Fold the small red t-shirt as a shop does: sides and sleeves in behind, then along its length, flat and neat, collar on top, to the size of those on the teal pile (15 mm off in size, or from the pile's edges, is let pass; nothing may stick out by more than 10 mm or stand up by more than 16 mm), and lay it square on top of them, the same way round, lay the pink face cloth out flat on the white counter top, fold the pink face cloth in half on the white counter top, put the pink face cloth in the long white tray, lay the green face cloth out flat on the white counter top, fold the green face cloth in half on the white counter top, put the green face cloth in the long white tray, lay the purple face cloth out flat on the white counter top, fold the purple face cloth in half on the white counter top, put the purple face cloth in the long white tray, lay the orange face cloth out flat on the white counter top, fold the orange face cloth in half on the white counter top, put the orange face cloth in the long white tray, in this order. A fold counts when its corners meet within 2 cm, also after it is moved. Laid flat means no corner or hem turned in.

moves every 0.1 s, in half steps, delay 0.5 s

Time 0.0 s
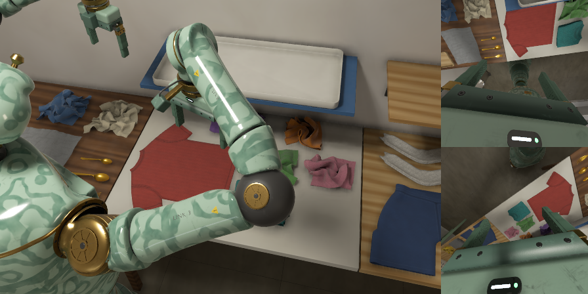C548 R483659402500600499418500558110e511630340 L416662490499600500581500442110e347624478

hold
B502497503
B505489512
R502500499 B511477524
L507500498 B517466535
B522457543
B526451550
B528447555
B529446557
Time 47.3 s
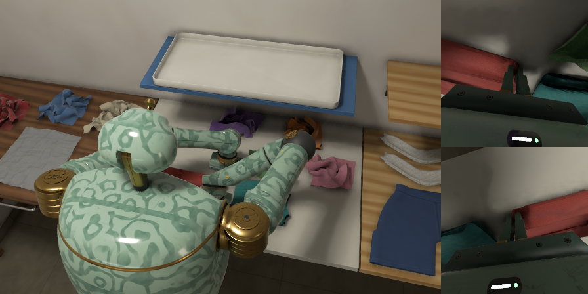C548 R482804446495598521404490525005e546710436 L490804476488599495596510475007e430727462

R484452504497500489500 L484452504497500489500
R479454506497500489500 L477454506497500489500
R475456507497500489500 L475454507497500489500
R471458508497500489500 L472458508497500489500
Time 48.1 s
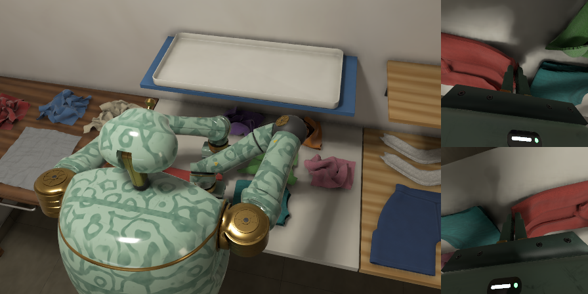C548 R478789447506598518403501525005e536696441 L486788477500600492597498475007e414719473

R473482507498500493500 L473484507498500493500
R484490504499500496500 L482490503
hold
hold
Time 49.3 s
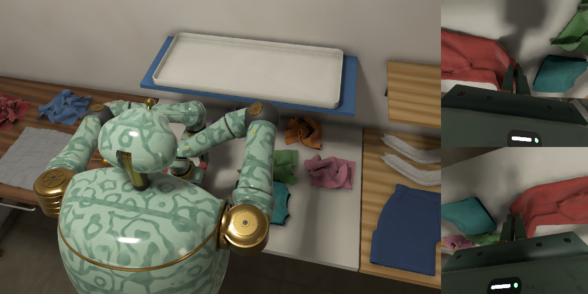C548 R467779450518597515404514524005e520689445 L475778481511599488596486476007e397715477

R498498499 B500554500
B500555500
B499553500
B499549500
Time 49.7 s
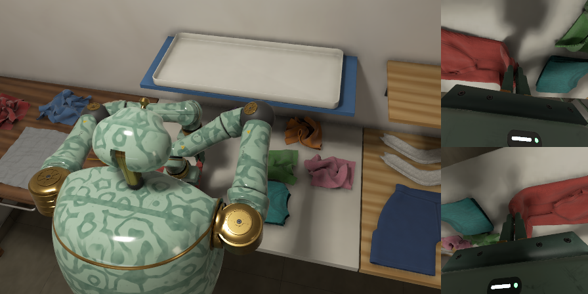C548 R459779452518597515404514524005e510689447 L467778483511599488596486476007e386715480

B500542500
B500532500
B500520500
B500509500
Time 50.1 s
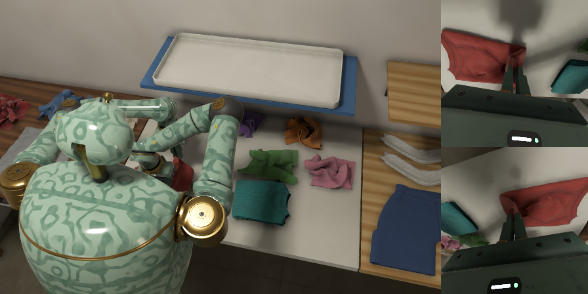C548 R437778458518597515404514524005e488689453 L445778488511599488596486476007e365715485

hold
hold
hold
hold
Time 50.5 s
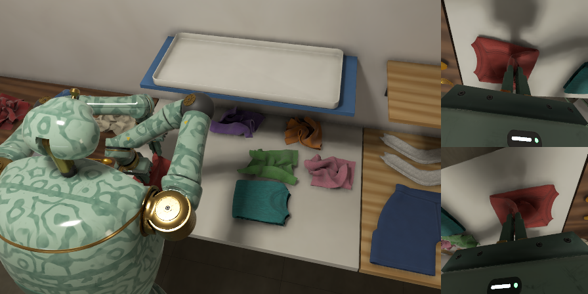C548 R421778462518597515404514524005e474689456 L429778492512599488596486476007e351715489

hold
hold
R491506503499500496500 L489506501499500496500
R479512506498500491500 L477512506498500491500
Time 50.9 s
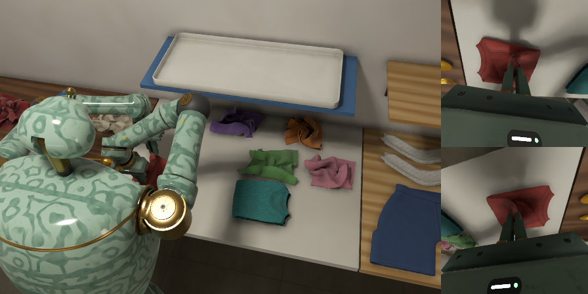C548 R421778462518597515404514524005e474689456 L428778492511599488596486476007e351715489

R471516508498500487500 L470518510498500487500
R469518507496500486500 L470520510496500486500
R469524507496500484500 L469526507496500486500
R471528508496500484500 L470528510496500484500
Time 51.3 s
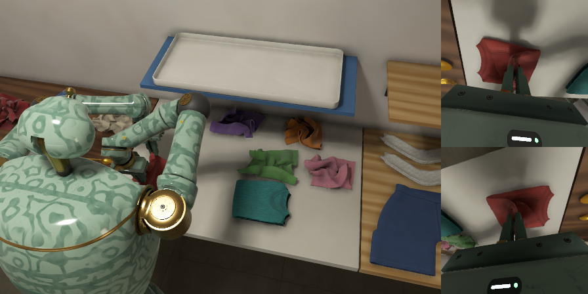C548 R420778462518597515404514524005e473690457 L428778492512599488596486476007e349716489

R471530508495500482500 L471532508495500482500
R475532507495500482500e442536499 L472534508495500482500
R477534506497500482500e451550498 L477534506495500482500
R482534505496500484500e459552496 L482534505497500482500
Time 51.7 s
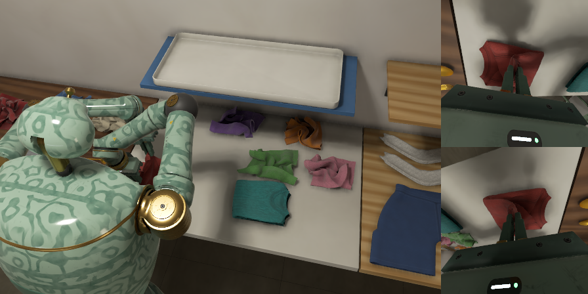C548 R414782464527595513406524524005e460692458 L422782494520597486594477476007e339721488

R486534504496500484500e464552494 L486534504496500484500
R489534503496500486500e473562494 L489534503496500486500
R491530502498500487500e486570492 L491530502498500487500
R496526501499500489500e497568491 L493526502499500489500
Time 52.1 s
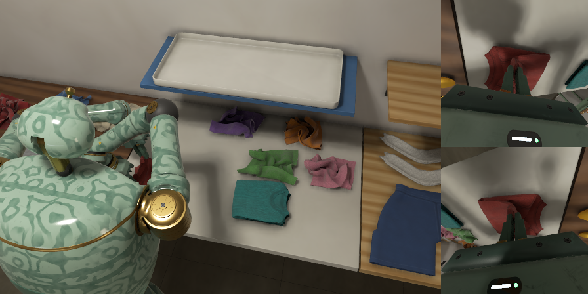C548 R409789466539592509410536523005e447700458 L416789496532593483590464477007e329729485

R498514499500500494500e498542493 L496514501500500494500
R501506498
hold
hold
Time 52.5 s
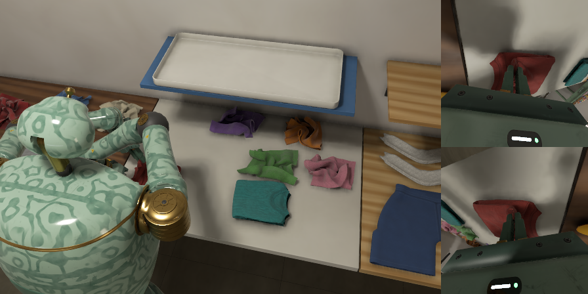C548 R406796467549587507414547522005e441713457 L414796497543588480586454478007e323736481

hold
hold
L502498499
hold
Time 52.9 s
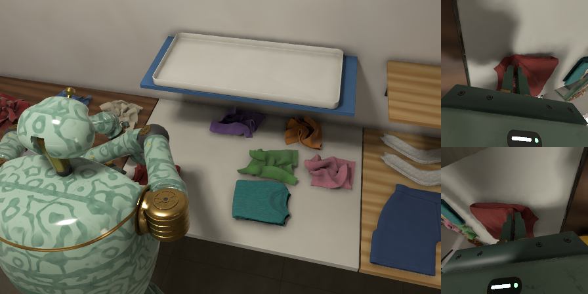C548 R405799467552585507416550522005e441719456 L413799497546586479584450478007e322738480

hold
L501500498498500499500
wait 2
R493498502501500504515 L493498502502500507513
R487498502503500511523 L486498504505500512521
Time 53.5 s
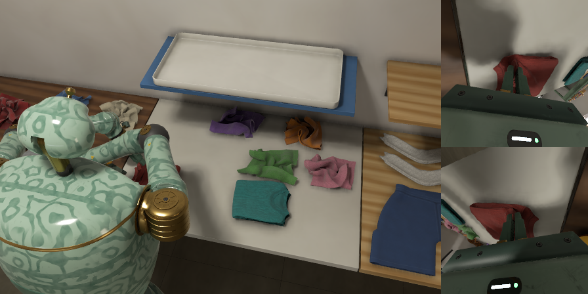C548 R406799467552585507416550522005e441719456 L413799497546586480584450478007e322738480

R482496503505500518500 L484496504505500518500
R480496504506500521500 L480496503504500520500
R477498506506500521500 L478494504506500521500
R473498507504500520500 L473496507504500520500
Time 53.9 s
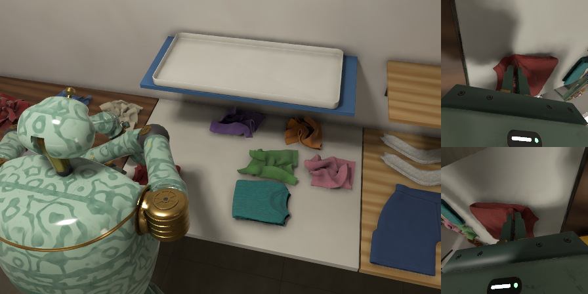C548 R405799467551586507415549522013e441719456 L413799497545587479585451478020e323737480

R467496507504500520500 L468496509504500520500
R466494509505500518500 L466494509505500518500
R466486509505498518500 L467486507505500518500
R471478506505498518504 L471478506505500518504
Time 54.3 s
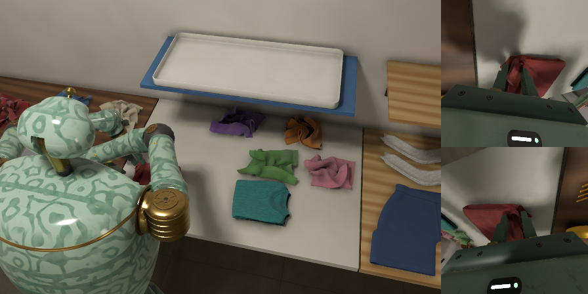C548 R401799468539592510410536524028e446719457 L409799498533593483590464477028e324733482

R482468505505500518500 L482468503504500520500
R493460502505500518509e538494505 L494458500504500520511
R511454497505500518500 L512452495503500518500
R525456493504500514500 L525456493504500514500
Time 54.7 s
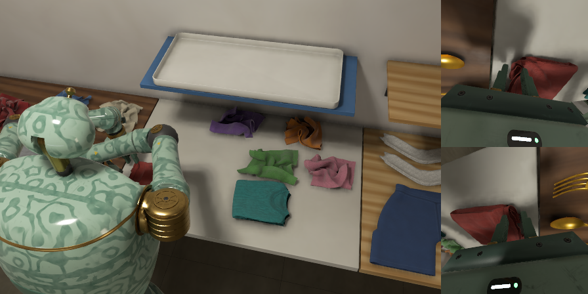C548 R394797470526596513406523524028e448720457 L402797500520597486594477476028e324729484

R521472494502500507500 L521472494
R507490496 L507488496
R499500498500500500500
hold
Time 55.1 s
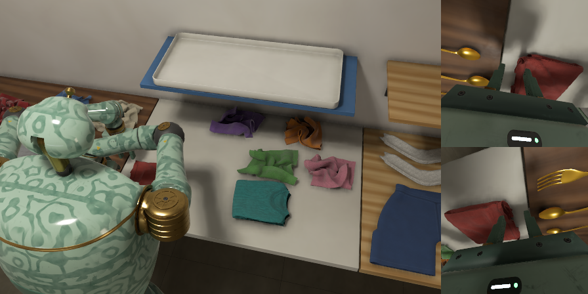C548 R392789470513598516404509525040e456719458 L400789500507599489597491476040e328721487

hold
hold
hold
R529496492499500502500 L529498492499500502500
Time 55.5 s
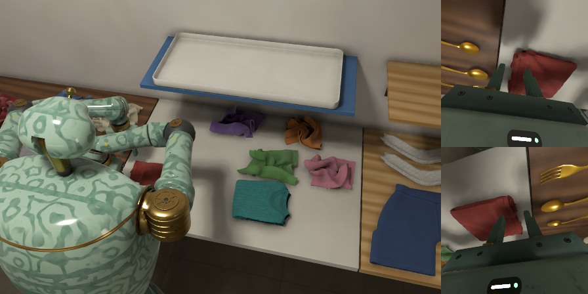C548 R395786470510598517403505525040e461717459 L402786500503599490597494476040e331718488

R559494484501500502504 L561494485501500504503
R582494478501500502500 L584494479
R587496476501500504506e591498483 L586496478501500504500
R584500477501500504500e595502476 L584500477501500504500
